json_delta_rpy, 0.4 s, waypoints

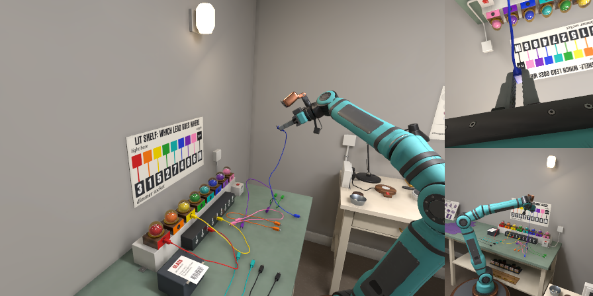R 504 -148 465, 81 22 -54, -27 96 -1, 12. Camera 6 828 681, 64 -71 -29, -74 -67 1

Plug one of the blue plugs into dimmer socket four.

{"arm": {"position": {"x": 4.3, "y": 4.4, "z": 106.6}, "rotation": {"roll": 2.7, "pitch": -8.9, "yaw": 0.5}, "grip": 0.00}}
